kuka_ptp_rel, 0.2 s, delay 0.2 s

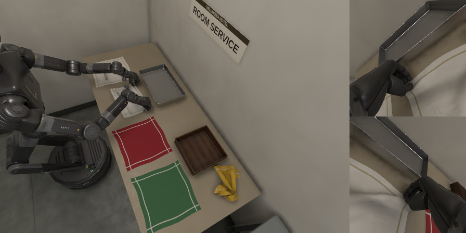R joints 48 12 -39 66 16 -66 32, 642 -127 814, 1 0 -100, 100 0 1, 0, tips 15 51 120, 21 57 125, 4 53 124, -12 53 122, -27 55 109. L joints 50 10 -40 63 16 -66 32, 647 112 815, 0 0 -100, -100 0 0, 5, tips 15 -38 124, 21 -58 125, 4 -57 125, -13 -59 122, -28 -60 110. Torso joints 306. Base. Camera 403 -901 1875, 31 47 -82, 89 -45 8

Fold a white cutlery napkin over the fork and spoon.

R: SET_thumb({thumb_x -0.2, thumb_y -3.8, thumb_z 2.0})
R: SET_index({index_x 0.0, index_y 1.5, index_z 1.2})
R: SET_ring({ring_x 0.0, ring_y -1.1, ring_z 0.0})
R: SET_little({little_x 0.0, little_y -0.9, little_z 0.2})
L: PTP_REL {A1 -0.72, A2 0.70, A3 0.11, A4 2.76, A5 -0.10, A6 -1.70, A7 0.50}
L: GRIP(20.2)
L: SET_thumb({thumb_x -0.1, thumb_y 2.9, thumb_z 0.5})
L: SET_index({index_x 0.0, index_y -3.3, index_z 0.3})
L: SET_middle({middle_x 0.1, middle_y -2.7, middle_z 0.3})
L: SET_ring({ring_x 0.0, ring_y -4.7, ring_z 0.0})
L: SET_little({little_x 0.0, little_y -3.2, little_z 0.0})
